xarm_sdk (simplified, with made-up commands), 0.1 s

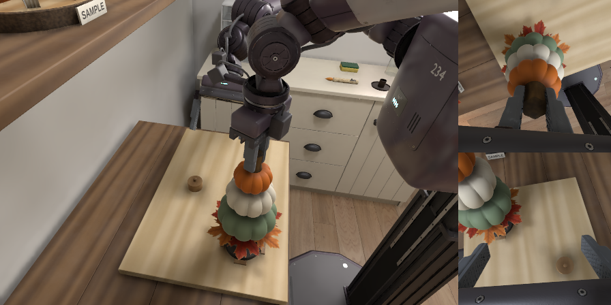R 511 -39 251, 10 64 -77, 99 -15 0, 110. L 421 115 305, 1 0 -100, -51 -86 0, 23. Camera 445 497 649, 5 -75 -66, -99 -11 5
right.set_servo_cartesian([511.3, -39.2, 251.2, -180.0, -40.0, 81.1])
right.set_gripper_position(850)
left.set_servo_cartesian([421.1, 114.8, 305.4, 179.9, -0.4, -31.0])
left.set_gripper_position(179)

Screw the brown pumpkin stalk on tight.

right.set_servo_cartesian([510.7, -39.0, 251.0, -180.0, -40.0, 81.1])
left.set_servo_cartesian([419.5, 115.7, 294.2, 180.0, -0.3, -33.0])
left.set_gripper_position(94)
